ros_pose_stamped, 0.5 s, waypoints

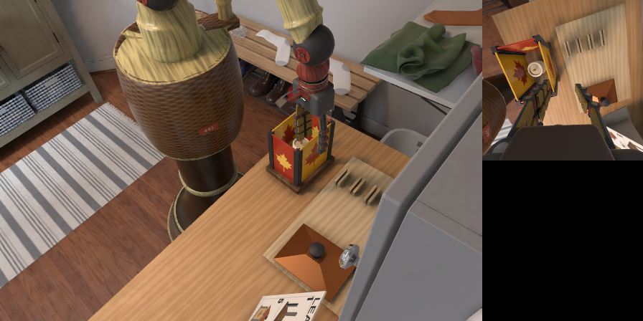R 451 204 231, 4 2 -100, 99 11 4, 56. Camera 973 -172 956, -60 20 -78, 44 89 -10
pose: {position: {x: 0.4505, y: 0.2035, z: 0.2313}, orientation: {x: 0.668, y: 0.744, z: 0.022, w: 0.006}}
gripper: {position: 0.0561}

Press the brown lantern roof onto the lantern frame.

pose: {position: {x: 0.5042, y: 0.1749, z: 0.2309}, orientation: {x: 0.857, y: 0.504, z: 0.095, w: 0.047}}
